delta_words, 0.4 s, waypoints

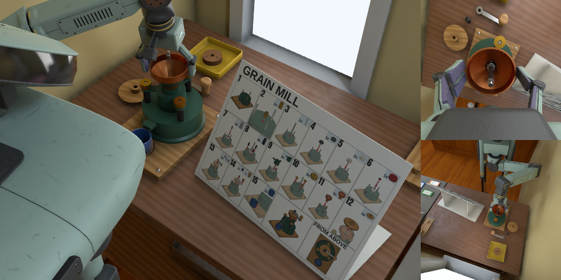R -100 811 996, 6 98 20, 95 0 -31, 98. Base. Camera 1004, 0 73 68, 100 1 0

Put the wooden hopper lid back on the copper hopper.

R up 6 tipaway 0 open 7 B500500500
